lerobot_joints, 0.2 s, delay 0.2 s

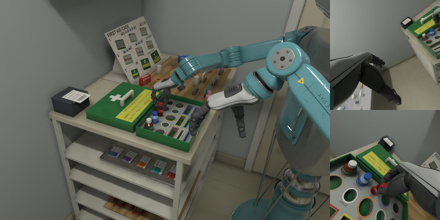R joints 73 16 -67 78 27 -85 70, 632 -106 82, 2 0 -100, 96 -29 2, 13, tips 15 35 125, 22 62 125, 3 63 125. L joints 88 75 -51 127 77 -91 48, 441 321 293, 0 0 -100, -100 0 0, 96, tips 15 12 123, 21 -106 124, 4 -106 125. Torso joints 295. Base. Camera 526 837 680, 8 -83 -55, -99 -12 4
{"right_j1.pos": 72.5, "right_j2.pos": 16.4, "right_j3.pos": -67.2, "right_j4.pos": 77.9, "right_j5.pos": 26.8, "right_j6.pos": -85.3, "right_j7.pos": 70.2, "right_grip.pos": 13, "right_thumb_x.pos": 15.2, "right_thumb_y.pos": 34.8, "right_thumb_z.pos": 125.0, "right_index_x.pos": 21.7, "right_index_y.pos": 62.3, "right_index_z.pos": 125.5, "right_middle_x.pos": 3.3, "right_middle_y.pos": 62.8, "right_middle_z.pos": 124.9, "left_j1.pos": 88.1, "left_j2.pos": 74.6, "left_j3.pos": -51.2, "left_j4.pos": 127.1, "left_j5.pos": 77.0, "left_j6.pos": -91.4, "left_j7.pos": 48.4, "left_grip.pos": 100, "left_thumb_x.pos": 15.2, "left_thumb_y.pos": 12.0, "left_thumb_z.pos": 123.1, "left_index_x.pos": 21.2, "left_index_y.pos": -105.7, "left_index_z.pos": 124.2, "left_middle_x.pos": 4.1, "left_middle_y.pos": -106.2, "left_middle_z.pos": 125.3, "t1.pos": 294.6, "forward.pos": 0.0, "left.pos": 0.0, "turn_left.pos": 0.0}

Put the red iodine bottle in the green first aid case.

{"right_j1.pos": 71.1, "right_j2.pos": 16.0, "right_j3.pos": -67.8, "right_j4.pos": 76.7, "right_j5.pos": 25.6, "right_j6.pos": -83.6, "right_j7.pos": 70.6, "right_grip.pos": 0, "right_thumb_x.pos": 14.3, "right_thumb_y.pos": 45.1, "right_thumb_z.pos": 122.1, "right_index_x.pos": 22.0, "right_index_y.pos": 58.0, "right_index_z.pos": 124.7, "right_middle_x.pos": 3.9, "right_middle_y.pos": 56.9, "right_middle_z.pos": 122.5, "left_j1.pos": 88.1, "left_j2.pos": 74.6, "left_j3.pos": -51.2, "left_j4.pos": 127.2, "left_j5.pos": 77.0, "left_j6.pos": -91.4, "left_j7.pos": 48.4, "left_grip.pos": 100, "left_thumb_x.pos": 15.2, "left_thumb_y.pos": 12.0, "left_thumb_z.pos": 123.1, "left_index_x.pos": 21.2, "left_index_y.pos": -105.7, "left_index_z.pos": 124.2, "left_middle_x.pos": 4.1, "left_middle_y.pos": -106.2, "left_middle_z.pos": 125.3, "t1.pos": 294.6, "forward.pos": 0.1, "left.pos": -0.1, "turn_left.pos": 0.0}
